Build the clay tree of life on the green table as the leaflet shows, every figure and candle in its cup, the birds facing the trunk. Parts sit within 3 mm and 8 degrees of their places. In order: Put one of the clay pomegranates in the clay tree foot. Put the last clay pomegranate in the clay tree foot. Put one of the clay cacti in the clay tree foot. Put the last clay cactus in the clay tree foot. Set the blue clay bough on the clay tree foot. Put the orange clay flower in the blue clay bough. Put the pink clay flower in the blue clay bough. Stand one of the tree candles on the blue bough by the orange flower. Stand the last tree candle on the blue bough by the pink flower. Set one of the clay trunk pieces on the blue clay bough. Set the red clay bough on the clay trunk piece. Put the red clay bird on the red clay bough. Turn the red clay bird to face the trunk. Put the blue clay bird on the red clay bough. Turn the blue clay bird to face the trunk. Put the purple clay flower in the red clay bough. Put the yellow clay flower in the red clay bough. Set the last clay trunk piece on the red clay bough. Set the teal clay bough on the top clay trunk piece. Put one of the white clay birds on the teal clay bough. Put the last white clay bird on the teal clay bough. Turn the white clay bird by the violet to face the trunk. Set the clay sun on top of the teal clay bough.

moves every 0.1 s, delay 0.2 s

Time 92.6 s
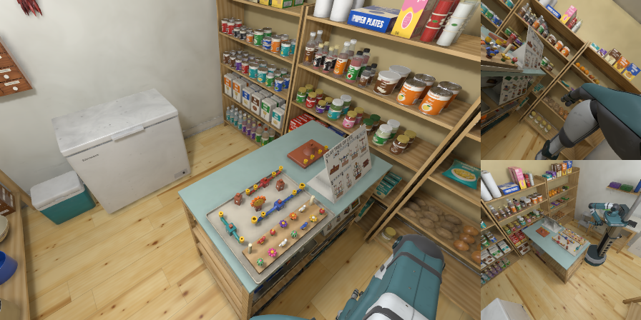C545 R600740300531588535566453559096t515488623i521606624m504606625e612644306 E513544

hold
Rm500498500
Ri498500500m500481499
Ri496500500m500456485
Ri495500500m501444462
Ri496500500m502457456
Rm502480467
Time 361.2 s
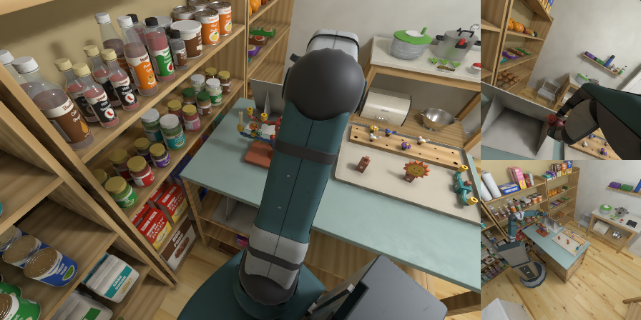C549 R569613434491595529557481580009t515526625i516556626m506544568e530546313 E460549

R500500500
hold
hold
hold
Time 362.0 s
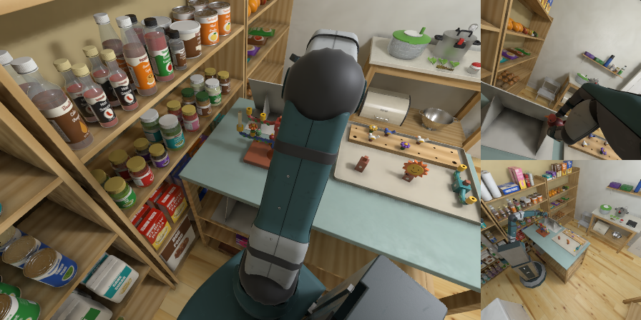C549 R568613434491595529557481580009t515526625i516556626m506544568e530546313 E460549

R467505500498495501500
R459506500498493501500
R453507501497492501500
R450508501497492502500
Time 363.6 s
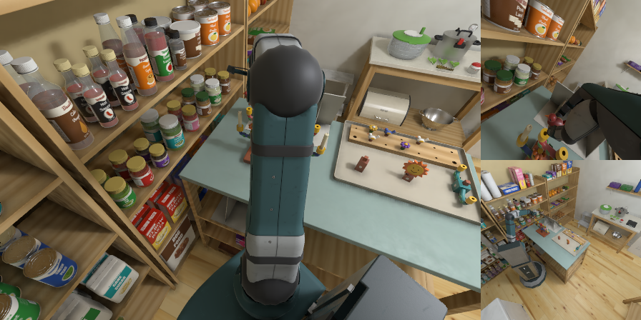C549 R513624434480597512528493596009t515526625i516556626m506544565e518546315 E460549

R500502500
hold
R500501500
hold
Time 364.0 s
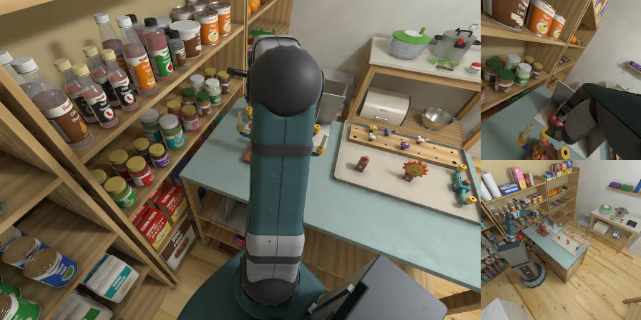C549 R512626433480597512527493596009t515526625i516556626m506544567e518546316 E460549

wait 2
R499501500
R499502500
R500504500
R500505501
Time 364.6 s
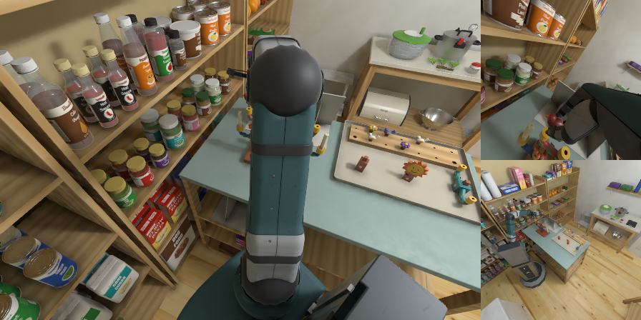C549 R512626433480597512527493596009t515526625i516556626m506544567e518546316 E460549

R501506502
R502505502
R501505501
R500505500
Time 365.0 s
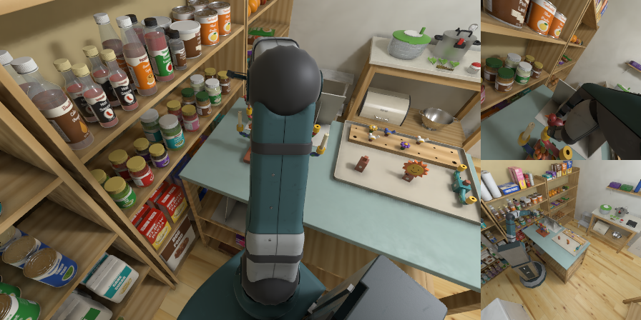C549 R512628434480597512527493596009t515526625i516556626m506544567e518547317 E460549

R500504500
R500503500
hold
hold
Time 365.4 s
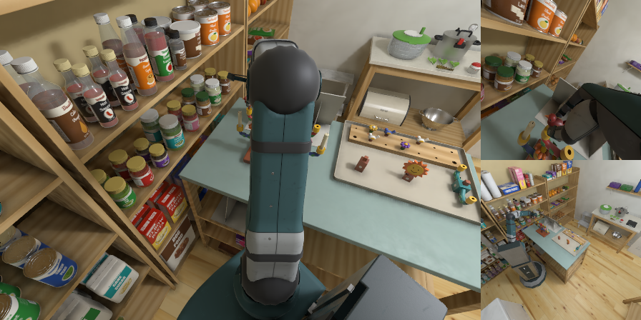C549 R513630434480597512527493596009t515526625i516556626m506544567e518547318 E460549

hold
R500503499
R500506500
R500506500
R500504500
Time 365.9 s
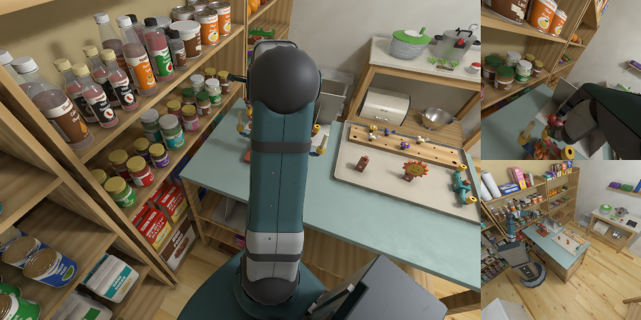C549 R513631434480597512527493596009t515526625i516556626m506544567e518547318 E460549

hold
hold
hold
Rt500503499i501497499
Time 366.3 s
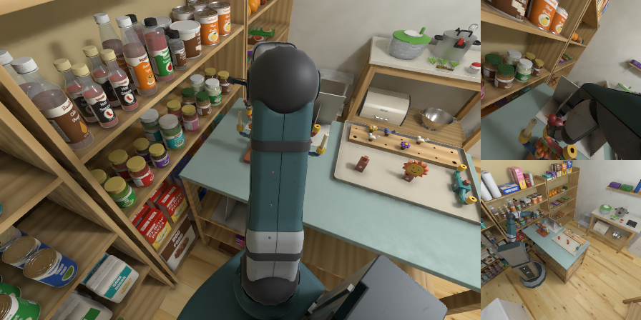C549 R513633434480597512527493596009t515526625i516556626m506544567e518548319 E460549

Rt499500500i500499500
Rt500498500i500502500
Rt500496500i499504500
Rt500490500i499516499m500500502
hold
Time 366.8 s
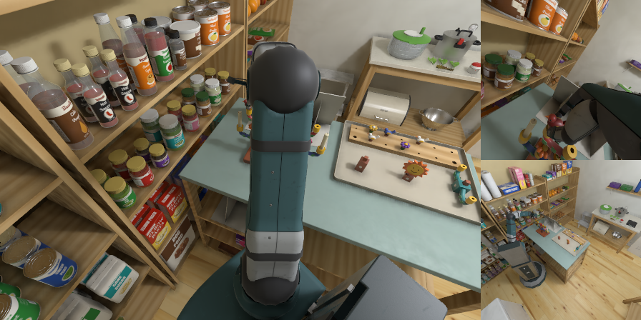C549 R513633434480597512527493596011t515524625i516558626m506544567e518548319 E460549

Rt500498500i499511500m500501503
Rt500504500i500503500m500500502
R500500500497499499500t500506500m500500502
R500500501492497498500m500500502
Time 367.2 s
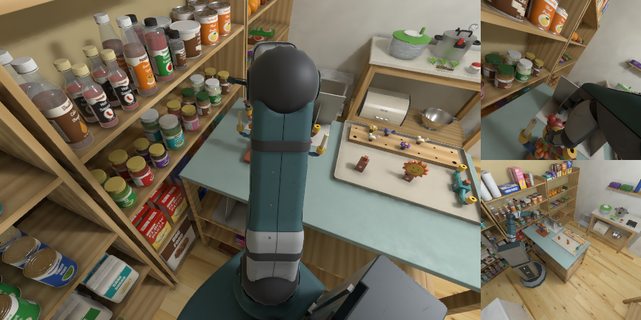C549 R513633434480597512527493596026t515517625i515572626m506544570e518548319 E460549

R499500503486494496500m500500502
R498500504481492495500m500500502
R498500504478490494500m500500502
R498500504476488495500
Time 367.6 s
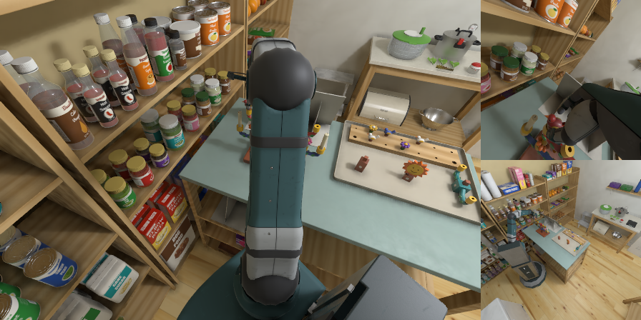C549 R513633434484599497521506597021t515522625i515572626m506544572e518549322 E460549

R498500505475488496500m500500502
R498501505476488497500
R499502504480490498500
R499502503483492499500
